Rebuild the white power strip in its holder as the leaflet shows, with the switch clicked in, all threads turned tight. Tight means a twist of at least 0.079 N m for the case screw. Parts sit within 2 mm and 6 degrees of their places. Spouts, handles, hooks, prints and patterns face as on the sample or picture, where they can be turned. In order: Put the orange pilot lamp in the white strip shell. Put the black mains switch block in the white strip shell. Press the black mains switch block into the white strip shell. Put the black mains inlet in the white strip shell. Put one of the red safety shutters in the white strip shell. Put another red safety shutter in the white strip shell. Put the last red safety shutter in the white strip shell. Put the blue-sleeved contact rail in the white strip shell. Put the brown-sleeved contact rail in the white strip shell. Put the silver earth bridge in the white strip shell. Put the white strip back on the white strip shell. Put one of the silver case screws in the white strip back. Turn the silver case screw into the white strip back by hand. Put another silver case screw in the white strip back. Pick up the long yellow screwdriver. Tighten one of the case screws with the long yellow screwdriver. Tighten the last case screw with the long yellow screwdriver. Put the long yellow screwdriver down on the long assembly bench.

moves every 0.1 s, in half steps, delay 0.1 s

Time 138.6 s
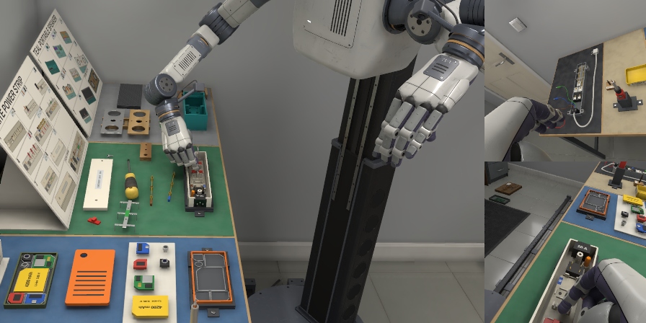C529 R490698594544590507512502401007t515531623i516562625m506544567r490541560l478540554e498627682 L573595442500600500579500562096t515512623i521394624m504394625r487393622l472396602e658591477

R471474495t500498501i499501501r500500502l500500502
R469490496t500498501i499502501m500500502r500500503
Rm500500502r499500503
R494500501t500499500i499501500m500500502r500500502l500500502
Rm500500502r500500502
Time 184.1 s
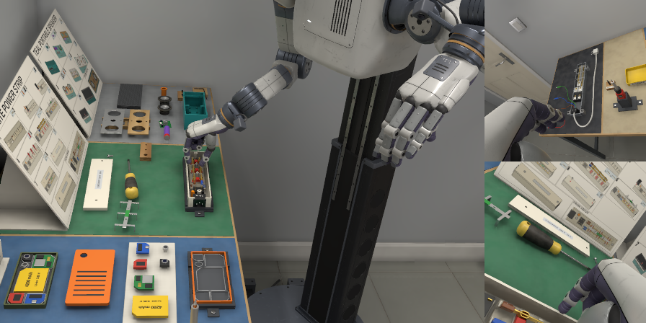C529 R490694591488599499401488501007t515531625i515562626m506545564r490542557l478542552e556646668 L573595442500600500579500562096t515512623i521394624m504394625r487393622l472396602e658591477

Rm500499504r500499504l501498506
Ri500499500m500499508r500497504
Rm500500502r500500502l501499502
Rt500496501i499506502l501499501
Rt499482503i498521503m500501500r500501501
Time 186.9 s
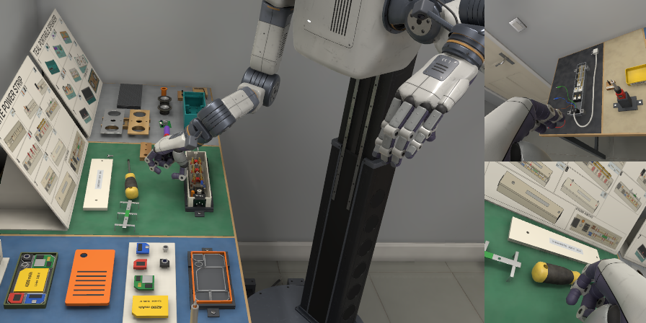C529 R471695564495600502407495536017t517524606i517568608m506543574r490540566l479539560e529656629 L573595442500600500579500562096t515512623i521394624m504394625r487393622l472396602e658591477

R454502437500524496500t500501500i500498499l500500499e465486405
R454502435498524496500t501503500i500499500e450480413
R454500435498524496500t500501499i500498499e433472423
R459500442498522496500t501500500i500501500e430468436
R464500452500518496500t500501500e441468446
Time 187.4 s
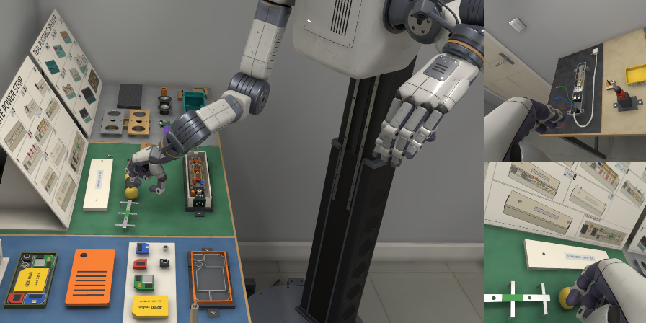C529 R460695548499600501416498554014t517526606i517567607m506543574r490540566l478539559e516651609 L573595442500600500579500562096t515512623i521394624m504394625r487393622l472396602e658591477

R474502467498512498500e459476462
R486500480498508498500e473484477
R495500491
hold
hold
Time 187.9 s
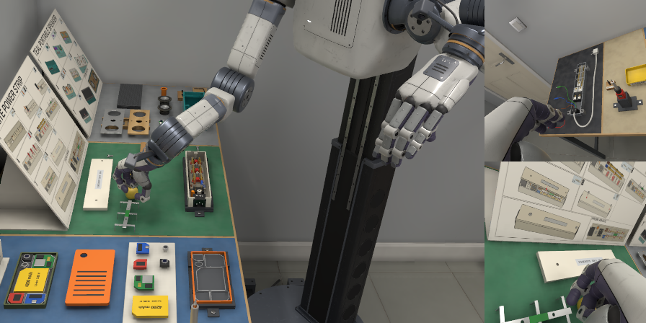C529 R456696542500600500421500561014t517527606i517568607m506543574r490540566l478539559e510647603 L573595442500600500579500562096t515512623i521394624m504394625r487393622l472396602e658591477

R490510497
R483524496
R485542496e485492494
R494552499e484492498
R498550500l500500501e488494499
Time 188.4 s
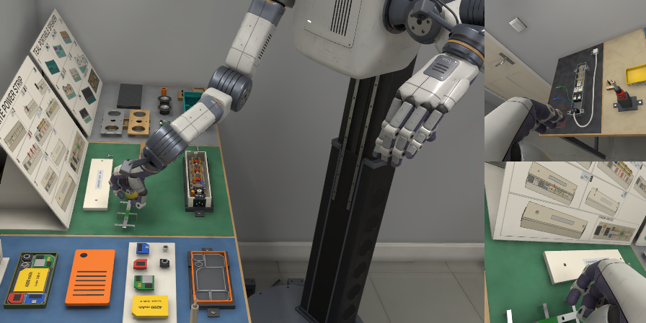C529 R454701541501600500421500561014t517527606i517568607m506543574r490540566l478539559e508646602 L573595442500600500579500562096t515512623i521394624m504394625r487393622l472396602e658591477

R500538500
R500526500
R500516500
hold
hold
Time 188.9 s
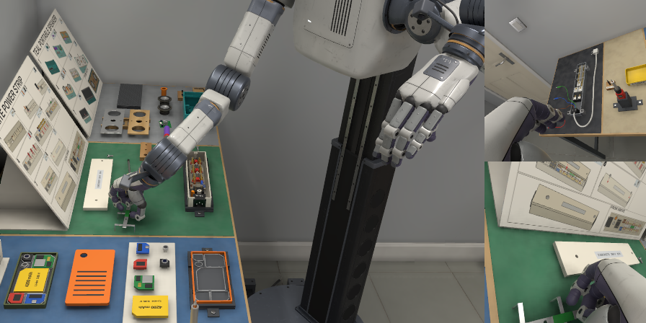C529 R453709541500600500421500561014t517527606i517568607m506543574r490540566l478539560e507645601 L573595442500600500579500562096t515512623i521394624m504394625r487393622l472396602e658591477

hold
Rt500505500i500496500
hold
Ri500496500
Ri500496500
Ri500496500
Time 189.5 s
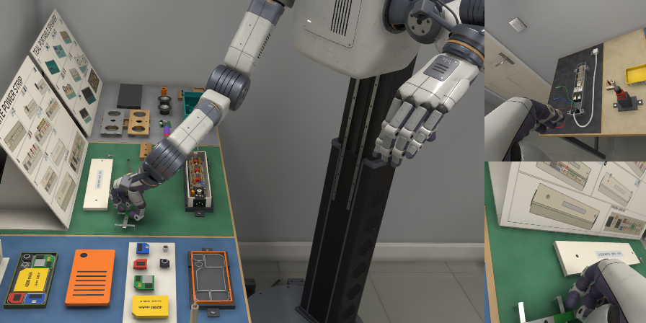C529 R453709541500600500421500561007t517532606i518564607m506543574r490540566l478539560e507645601 L573595442500600500579500562096t515512623i521394624m504394625r487393622l472396602e658591477

Rt500497500i500495500
Rt500496500i501495500
Ri501495500
Ri501495500
Ri500495500
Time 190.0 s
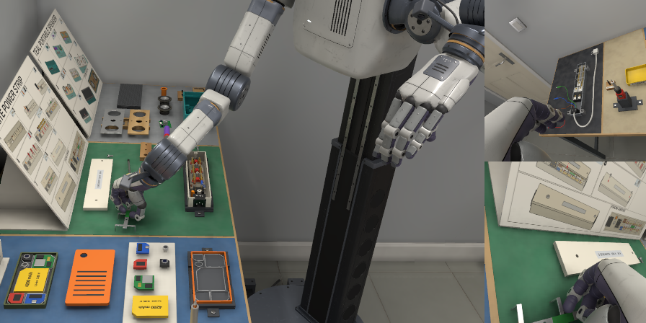C529 R453709541500600500421500561007t517528606i519557608m506543574r490540566l478539560e507645601 L573595442500600500579500562096t515512623i521394624m504394625r487393622l472396602e658591477

Ri500498500
Rt500503500i500499499m500500499r500500499l501500499
Rm500500497r500500497l501500497
Rt500503499i500499499
Ri500498499m500500497r500500497
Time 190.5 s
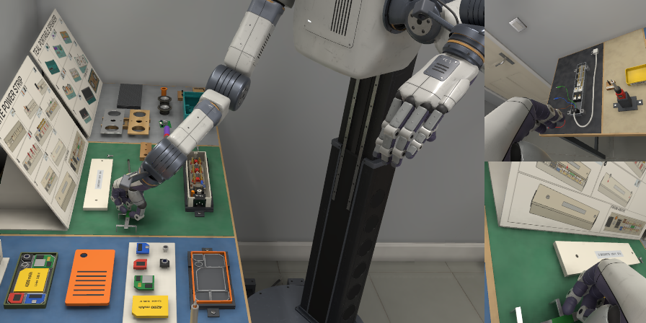C529 R453708541500600500421500561004t517530606i519556608m507544572r490540563l479539558e507645601 L573595442500600500579500562096t515512623i521394624m504394625r487393622l472396602e658591477

Rm500500497r500501498l500501498
Rr500501498
Rm500500498
R500502500
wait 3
R500486500
R500468500
R500448502
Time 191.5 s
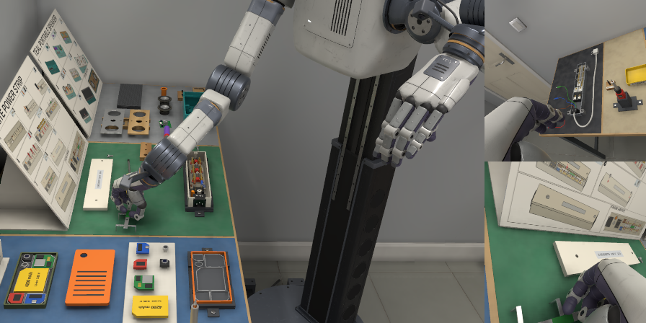C529 R453707541501600500421500561004t517530606i519556608m507544568r490541561l479540556e507645602 L573595442500600500579500562096t515512623i521394624m504394625r487393622l472396602e658591477

R505442507
R517456522
R529478541
R546496565502498500500e523530576
R558500584500496500500e531532595
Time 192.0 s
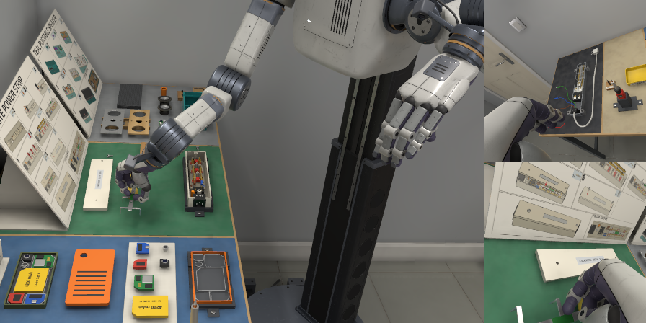C529 R456698545500600500421500561004t517530606i519556608m507544568r490541561l479540556e508648607 L573595442500600500579500562096t515512623i521394624m504394625r487393622l472396602e658591477

R567502595500496500500e539530608
R572500600500496500500e545524610
R572500602e545516612
R574500602502496500500e547508613
R572502602502496500500e547498611
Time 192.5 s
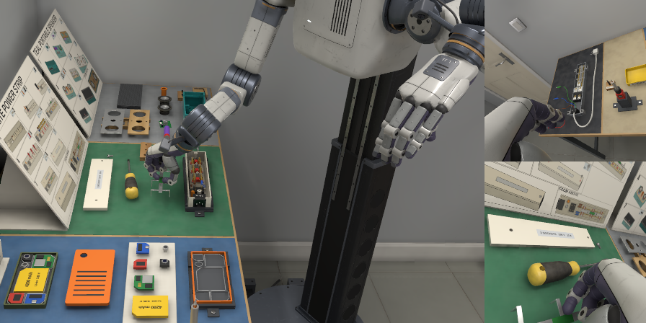C529 R473697570500600500419500558004t517530606i519556608m507544568r490541561l479540556e520654638 L573595442500600500579500562096t515512623i521394624m504394625r487393622l472396602e658591477

R572502600500496500500e545490610
R565500591500496500500
R556500580
R539500556
R526502535
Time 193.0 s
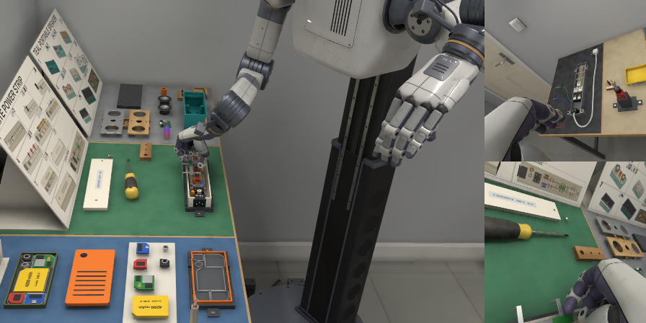C529 R489697592500600500417500556004t517530606i519556608m507544568r490541561l479540556e529651660 L573595442500600500579500562096t515512623i521394624m504394625r487393622l472396602e658591477

R512500515
hold
hold
hold
R498504500502500500500
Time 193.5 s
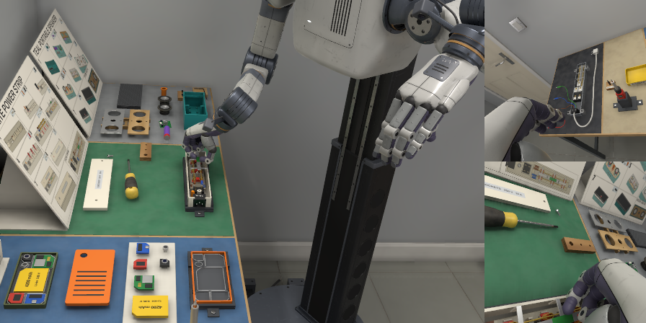C529 R491697595500600500417500556004t517530606i519556608m507544568r490541561l479540556e530650663 L573595442500600500579500562096t515512623i521394624m504394625r487393622l472396602e658591477

R498508502502502502500
R498514502
R500518500
R500520500
R500516500
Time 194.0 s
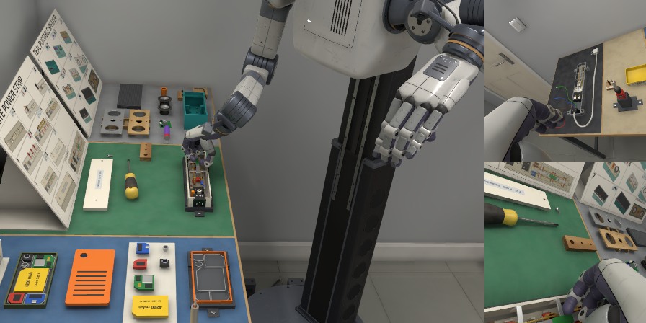C529 R491701596499600501417499556004t517530606i519556608m507544568r490541561l479540556e531650662 L573595442500600500579500562096t515512623i521394624m504394625r487393622l472396602e658591477

R500512500
R500508500
R500506500
R500504500
R500504500
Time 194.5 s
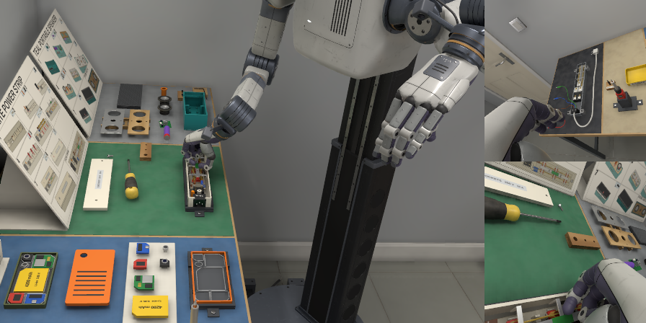C529 R491703596499600501418499557004t517530606i519556608m507544568r490541561l479540556e531650662 L573595442500600500579500562096t515512623i521394624m504394625r487393622l472396602e658591477

hold
hold
hold
Ri500499500
Rt501500500i500499500
Rt500498500i500502500
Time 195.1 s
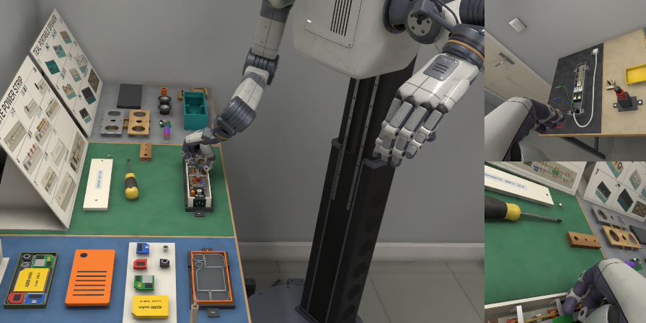C529 R491703596499600501417499556004t517530606i519556608m507544568r490541561l479540556e531651662 L573595442500600500579500562096t515512623i521394624m504394625r487393622l472396602e658591477

Rt500495502i500504500
Rt499491500i499514499m500500502r500500501l500500501
Ri498512500r500500502l500500502
Rt499494499i498510499m500500504r500499503l500499502
Rt499496500i499502500m500500504r500499503l500499502
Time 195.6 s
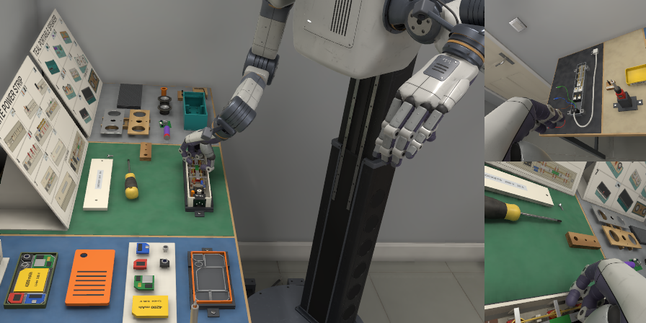C529 R491703596499600501418499557019t517522606i517569608m507544571r490541563l478540557e531650662 L573595442500600500579500562096t515512623i521394624m504394625r487393622l472396602e658591477

Rr500500502l500500502
Rr500500502
R500496500l501500501e492498501
R500484500
R500466500t500500501
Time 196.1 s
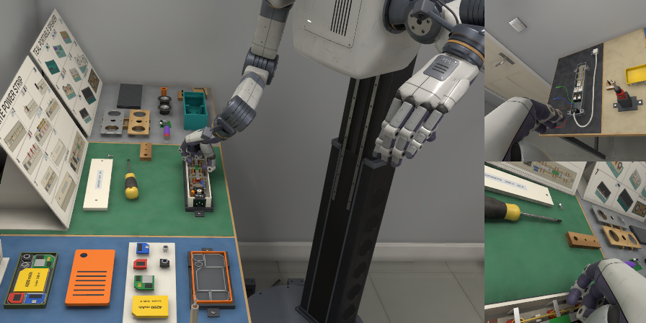C529 R491702596499600501417499556022t516519606i517569608m507544574r490540566l479539559e530650662 L573595442500600500579500562096t515512623i521394624m504394625r487393622l472396602e658591477

R500452500t501505500
R500456500t501506500e508502497
R500476500
hold
hold
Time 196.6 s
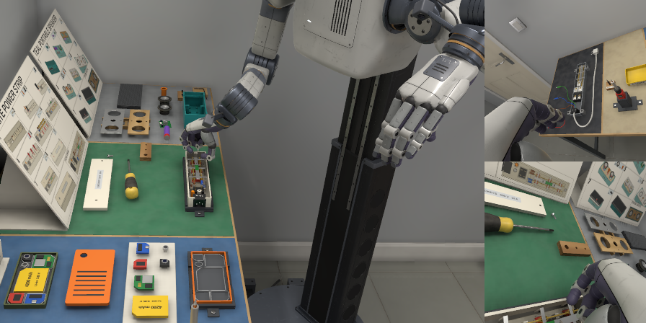C529 R491694596499600501417499556016t517525606i517569608m507544574r490540566l479539559e531650662 L573595442500600500579500562096t515512623i521394624m504394625r487393622l472396602e658591477

hold
R500500500500494500500t500502500i500495500
R500500498500486500500
R502500498500472500500t500503500
R502500496500460500500t501503500i501495500
R504500496500446500500i501495500
